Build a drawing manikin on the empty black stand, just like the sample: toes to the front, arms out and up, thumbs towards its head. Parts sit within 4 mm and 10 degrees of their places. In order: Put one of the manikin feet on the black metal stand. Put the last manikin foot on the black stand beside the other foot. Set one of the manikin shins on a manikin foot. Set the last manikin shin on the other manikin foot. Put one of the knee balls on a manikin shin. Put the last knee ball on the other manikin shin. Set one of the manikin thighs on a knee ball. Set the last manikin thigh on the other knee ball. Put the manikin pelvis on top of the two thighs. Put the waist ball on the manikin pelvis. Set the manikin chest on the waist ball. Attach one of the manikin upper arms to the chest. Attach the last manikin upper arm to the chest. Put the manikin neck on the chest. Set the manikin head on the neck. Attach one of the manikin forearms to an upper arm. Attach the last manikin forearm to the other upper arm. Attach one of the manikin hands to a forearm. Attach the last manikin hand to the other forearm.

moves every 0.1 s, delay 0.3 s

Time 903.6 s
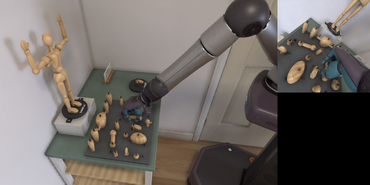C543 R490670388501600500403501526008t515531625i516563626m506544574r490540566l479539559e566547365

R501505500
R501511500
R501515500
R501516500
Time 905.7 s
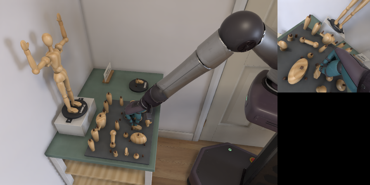C543 R491678388500600500403500526000t515535625i517552626m507544573r490540564l478539558e563554360

R501491500t501508498m500500497r500501498l500501498
R501485500
R501480500
R501477501
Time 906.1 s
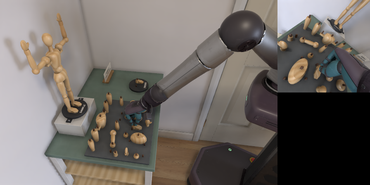C543 R491678388500600500403500526000t515535625i516552626m506544569r490540561l479540555e563554360

R501477501
R502483500
hold
hold
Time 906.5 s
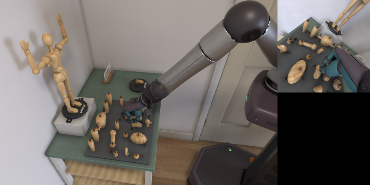C543 R490672388500600500403500526000t515535625i516552626m506544567r491541559l479541554e566548363

hold
R501493507
R501487515
R502484529
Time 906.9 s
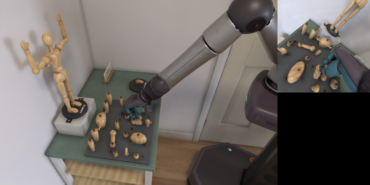C543 R491668388500600500403500526000t515535625i516552626m506544567r491541559l479541554e567545366

R503485541
R504488551500499500500
R504491556
R503494558
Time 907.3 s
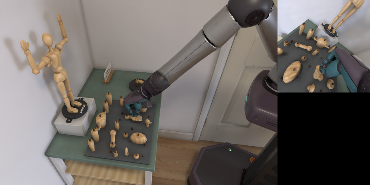C543 R491664392500600500403500526000t515535625i516552626m506544567r491541559l479541554e568542372

R503495558
R504497558500499501500t502509498i500499499
R504499558
R504501558e524517575
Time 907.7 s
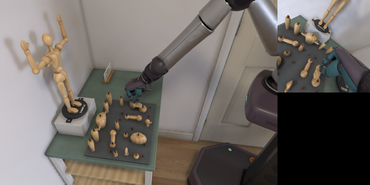C543 R492661412500600500403500525000t515535625i516552626m506544567r491541559l479541554e570539393

R504503558e528524576
R504504559500500501500e531530573
R504506558
R503509554
